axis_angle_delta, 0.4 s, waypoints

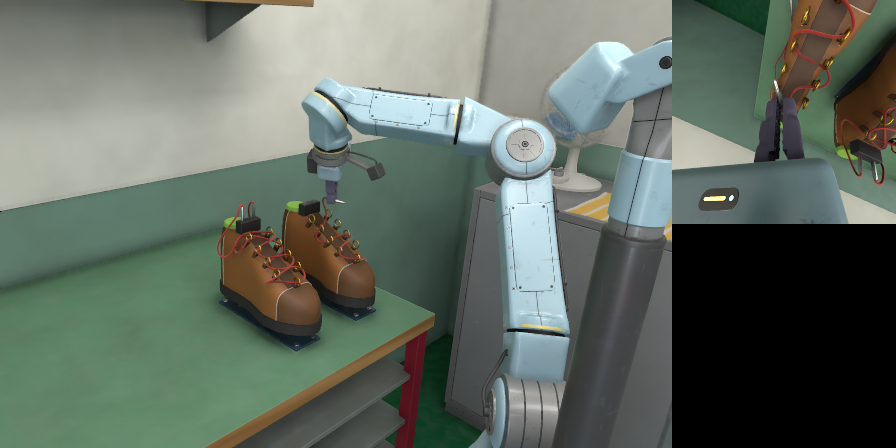R 542 -51 219, 19 -27 -94, -49 81 -33, 5. Base. Camera -193 708 563, 64 -68 -36, -71 -70 5

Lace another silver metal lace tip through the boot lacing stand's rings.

position: 2.1 -0.7 1.0; rotation: 0.47 -0.08 -0.88 45.4; gripper: 0.0
base: 0.0 0.0 0.0
